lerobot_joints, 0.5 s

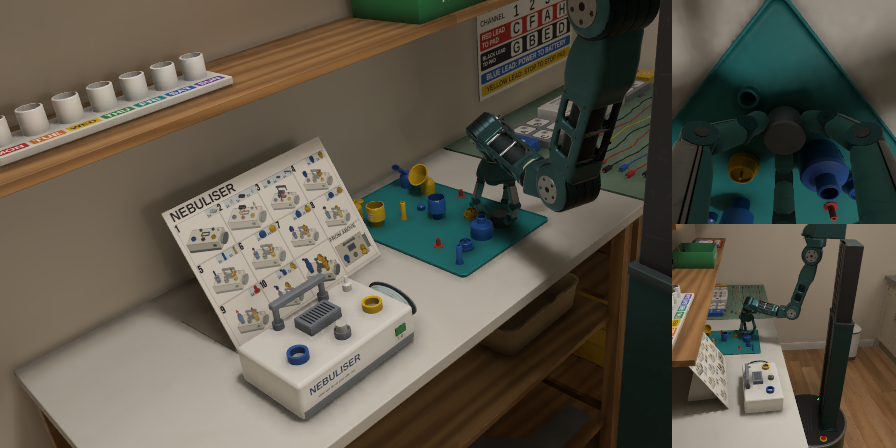R joints 9 9 93 -33 -78 -125, 458 -118 32, 0 0 -100, -44 90 0, 35, tips 0 -25 153, 22 13 153, -22 13 153. Torso joints 762. Base. Camera -641 886 827, 78 -41 -47, -52 -84 -13
{"j1.pos": 8.9, "j2.pos": 8.9, "j3.pos": 92.7, "j4.pos": -32.6, "j5.pos": -77.9, "j6.pos": -124.8, "grip.pos": 23, "thumb_x.pos": 0.0, "thumb_y.pos": -25.4, "thumb_z.pos": 153.2, "index_x.pos": 22.5, "index_y.pos": 13.0, "index_z.pos": 153.4, "middle_x.pos": -22.0, "middle_y.pos": 12.7, "middle_z.pos": 153.4, "t1.pos": 761.6, "forward.pos": 0.0, "left.pos": 0.0, "turn_left.pos": 0.0}

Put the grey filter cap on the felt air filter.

{"j1.pos": 8.8, "j2.pos": 9.0, "j3.pos": 95.5, "j4.pos": -32.2, "j5.pos": -80.2, "j6.pos": -126.5, "grip.pos": 12, "thumb_x.pos": 0.0, "thumb_y.pos": -12.6, "thumb_z.pos": 147.0, "index_x.pos": 5.6, "index_y.pos": 3.3, "index_z.pos": 144.5, "middle_x.pos": -6.0, "middle_y.pos": 3.4, "middle_z.pos": 144.5, "t1.pos": 761.6, "forward.pos": 0.0, "left.pos": 0.0, "turn_left.pos": 0.0}
